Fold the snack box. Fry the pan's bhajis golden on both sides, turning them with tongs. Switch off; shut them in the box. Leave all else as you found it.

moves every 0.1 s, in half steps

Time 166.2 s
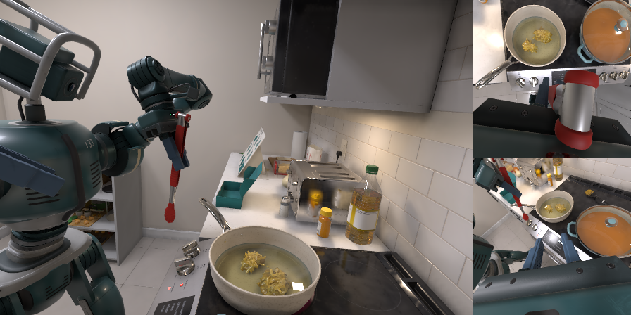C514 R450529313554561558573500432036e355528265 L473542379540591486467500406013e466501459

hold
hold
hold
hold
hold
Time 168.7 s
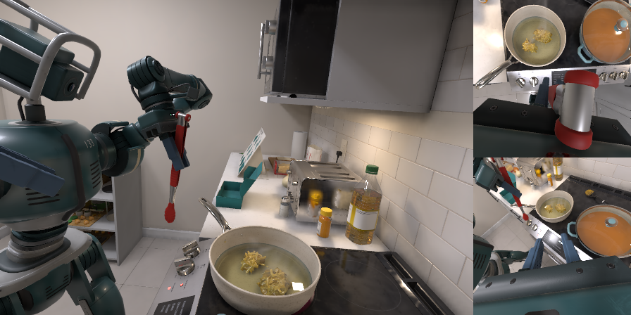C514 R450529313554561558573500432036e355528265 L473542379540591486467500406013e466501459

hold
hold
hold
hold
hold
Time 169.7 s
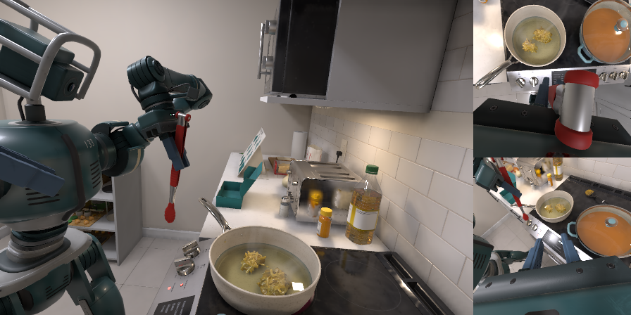C514 R450529313554561558573500432036e355528265 L473542379540591486467500406013e466501459

hold
hold
hold
hold
hold
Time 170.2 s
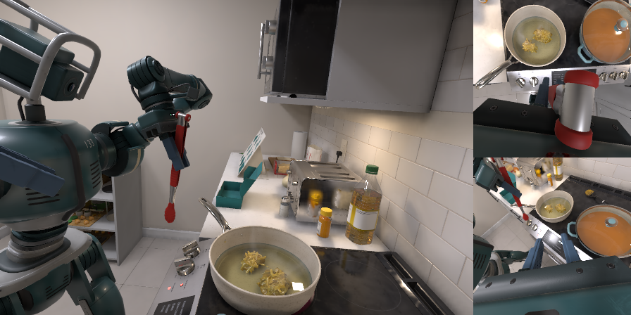C514 R450529313554561558573500432036e355528265 L473542379540591486467500406013e466501459

hold
hold
hold
hold
hold
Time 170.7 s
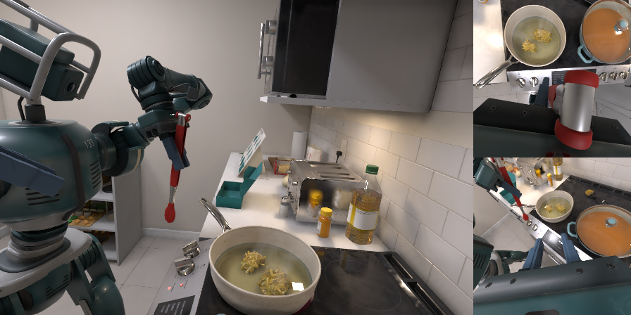C514 R450529313554561558573500432036e355528265 L473542379540591486467500406013e466501459

hold
hold
hold
hold
hold
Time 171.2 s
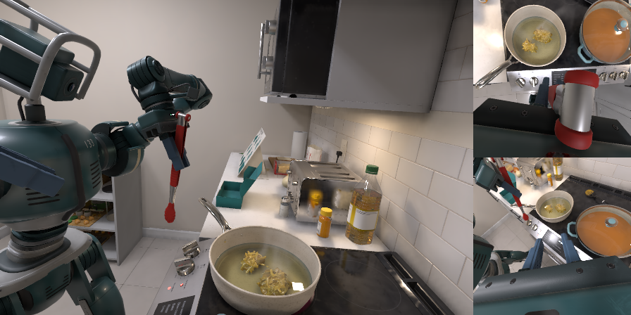C514 R450529313554561558573500432036e355528265 L473542379540591486467500406013e466501459

hold
hold
hold
hold
hold
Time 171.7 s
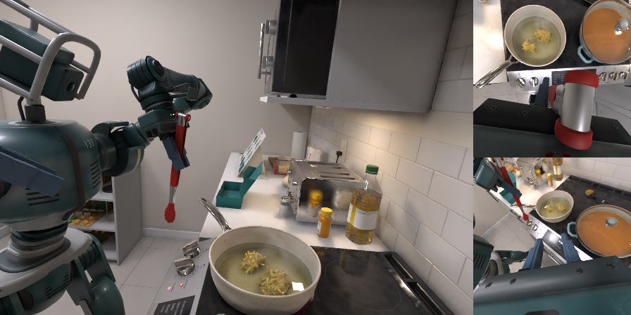C514 R450529313554561558573500432036e355528265 L473542379540591486467500406013e466501459

hold
hold
hold
hold
hold
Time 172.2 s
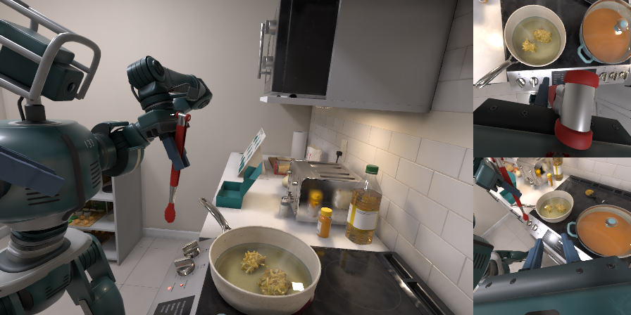C514 R450529313554561558573500432036e355528265 L473542379540591486467500406013e466501459

hold
hold
hold
hold
hold
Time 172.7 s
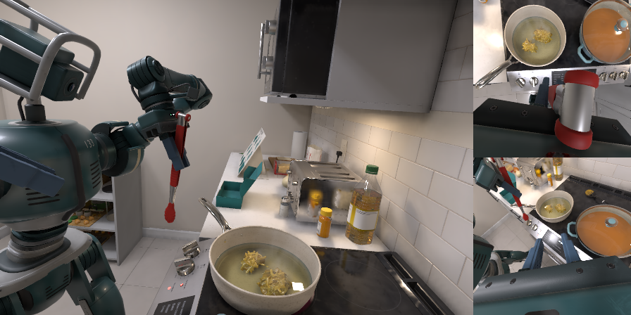C514 R450529313554561558573500432036e355528265 L473542379540591486467500406013e466501459

hold
hold
hold
hold
hold
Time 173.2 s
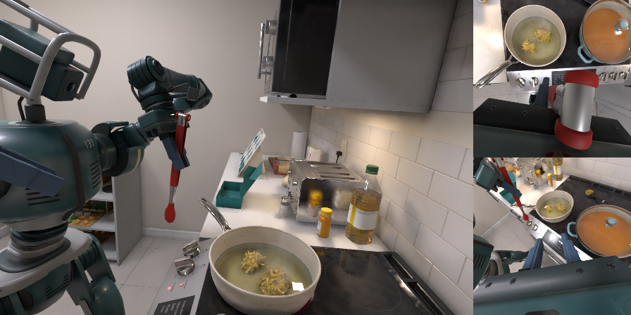C514 R450529313554561558573500432036e355528265 L473542379540591486467500406013e466501459

hold
hold
hold
hold
hold
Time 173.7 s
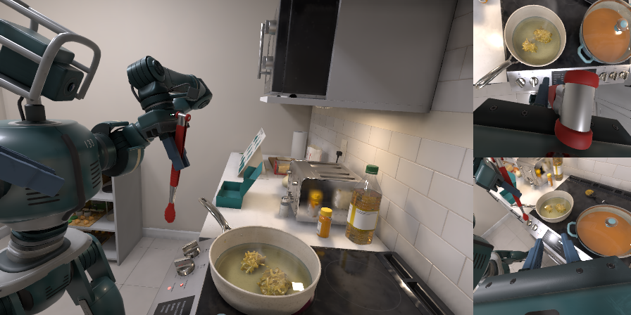C514 R450529313554561558573500432036e355528265 L473542379540591486467500406013e466501459

hold
hold
hold
hold
hold
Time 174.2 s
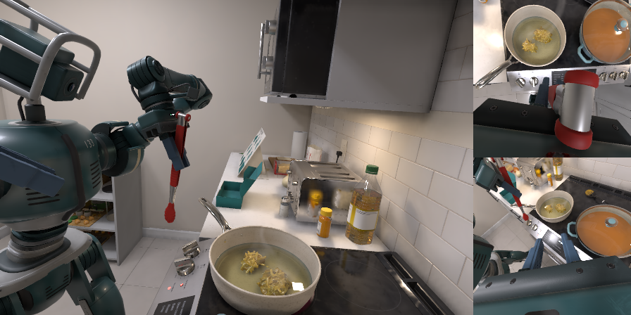C514 R450529313554561558573500432036e355528265 L473542379540591486467500406013e466501459

hold
hold
hold
hold
hold
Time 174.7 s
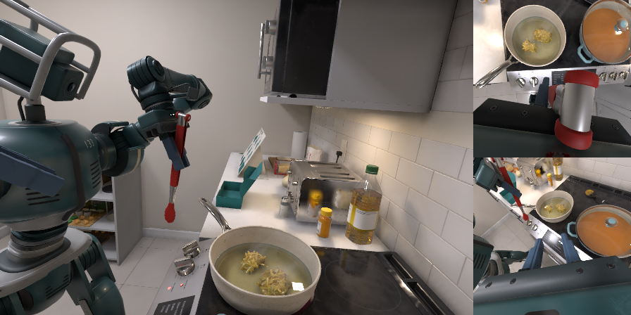C514 R450529313554561558573500432036e355528265 L473542379540591486467500406013e466501459

hold
hold
hold
hold
hold
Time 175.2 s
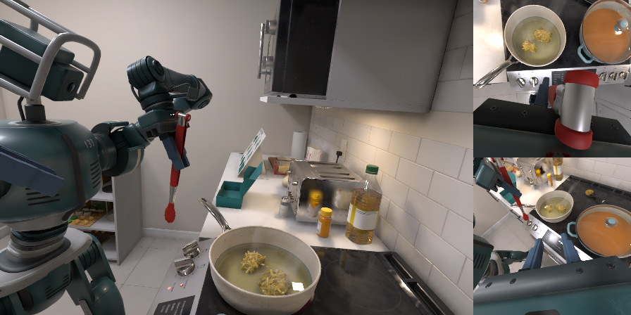C514 R450529313554561558573500432036e355528265 L473542379540591486467500406013e466501459

hold
hold
hold
hold
hold
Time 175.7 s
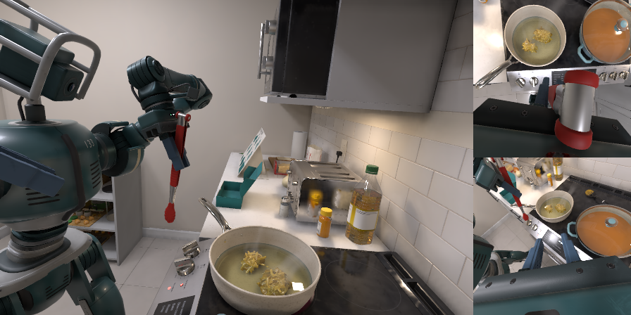C514 R450529313554561558573500432036e355528265 L473542379540591486467500406013e466501459

hold
hold
hold
hold
hold
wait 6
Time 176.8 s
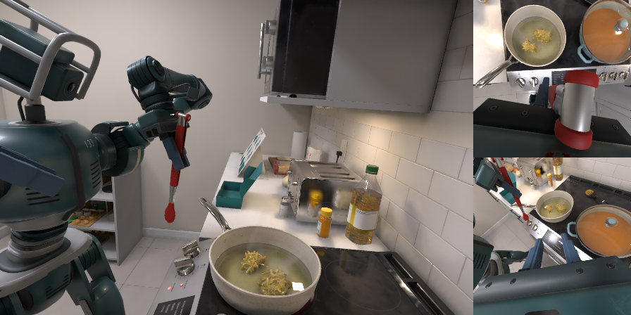C514 R450529313554561558573500432036e355528265 L473542379540591486467500406013e466501459

hold
hold
hold
hold
hold
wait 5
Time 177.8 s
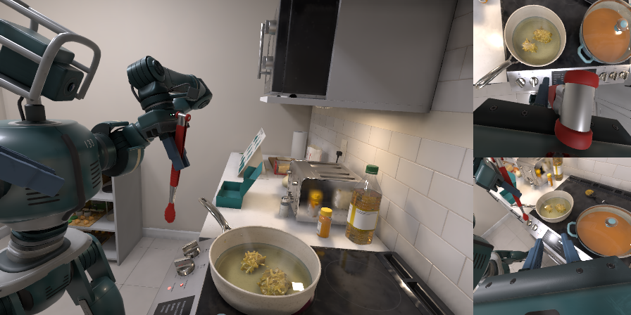C514 R450529313554561558573500432036e355528265 L473542379540591486467500406013e466501459

hold
hold
hold
hold
hold
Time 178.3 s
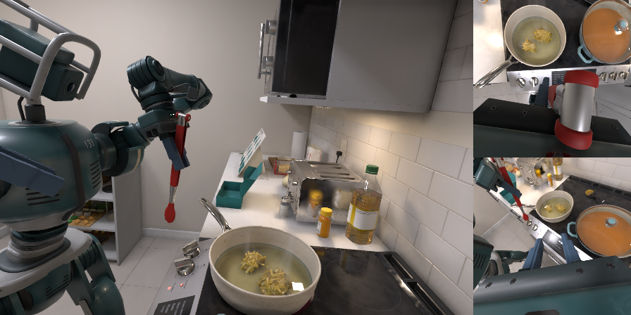C514 R450529313554561558573500432036e355528265 L473542379540591486467500406013e466501459

hold
hold
hold
hold
hold
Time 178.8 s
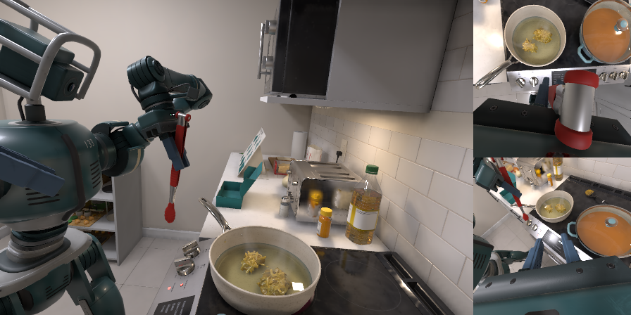C514 R450529313554561558573500432036e355528265 L473542379540591486467500406013e466501459

hold
hold
hold
hold
hold
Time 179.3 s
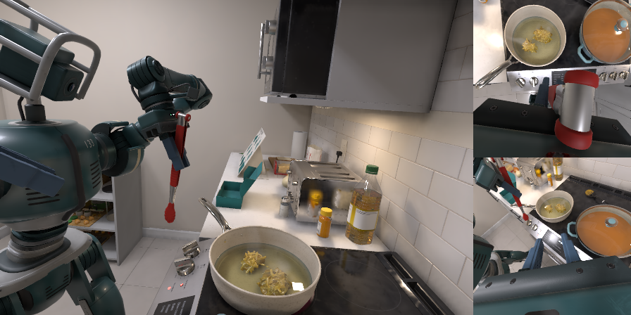C514 R450529313554561558573500432036e355528265 L473542379540591486467500406013e466501459

hold
hold
hold
hold
hold
